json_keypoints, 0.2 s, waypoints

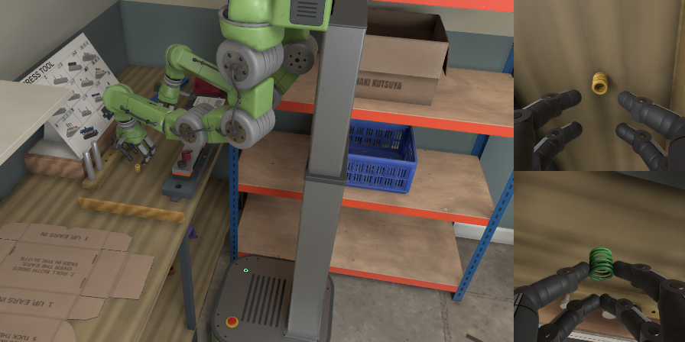R 475 -205 108, 33 0 -95, -24 97 -8, 19, tips 18 -15 146, 18 20 146, -18 6 146, -18 -6 146. L 500 -38 52, -4 -19 -98, 98 -20 0, 34, tips 18 25 146, 18 -26 146, -18 -25 147, -18 25 147. Base. Camera -97 1131 985, 13 -78 -62, -98 -19 3
{"right": {"points": [436.2, -205.1, 221.6, 479.9, -223.5, 109.7, 470.8, -186.2, 106.6], "thumb": [18.4, -15.0, 146.2], "index": [18.4, 19.5, 146.3], "middle": [-18.4, 5.6, 145.6], "ring": [-18.4, -5.7, 145.5]}, "left": {"points": [505.1, -14.3, 169.7, 526.5, -43.1, 52.0, 473.1, -32.3, 52.3], "thumb": [18.4, 24.9, 146.3], "index": [18.4, -25.5, 146.5], "middle": [-18.4, -25.2, 146.8], "ring": [-18.4, 25.5, 146.9]}, "base": [0.0, 0.0, 0.000]}

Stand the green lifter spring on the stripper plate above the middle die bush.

{"right": {"points": [404.7, -179.2, 223.3, 448.3, -176.0, 111.0, 438.5, -154.6, 110.2], "thumb": [18.3, -6.2, 142.6], "index": [18.4, 5.8, 141.5], "middle": [-18.4, -5.4, 140.2], "ring": [-18.4, 5.2, 140.2]}, "left": {"points": [504.7, -14.5, 169.8, 526.4, -43.2, 52.1, 472.7, -32.3, 52.3], "thumb": [18.4, 25.1, 147.1], "index": [18.4, -25.4, 146.5], "middle": [-18.4, -25.6, 146.8], "ring": [-18.4, 25.6, 146.8]}}
